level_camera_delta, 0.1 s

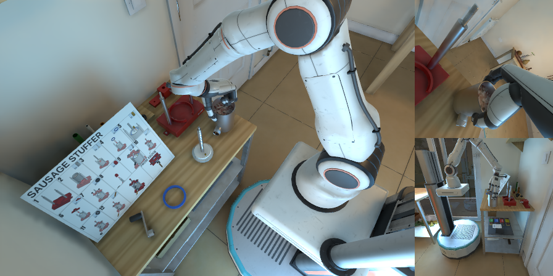R 22 745 587, 23 96 -16, 57 0 82, 93, tips 21 16 176, 34 129 178, 9 130 178, -14 57 92, -30 56 84. Base. Camera 1614, -4 86 52, 100 5 0

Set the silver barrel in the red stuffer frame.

R500500500500500500484t504556486i498471499m500472496r500500496l501500496 B500500500
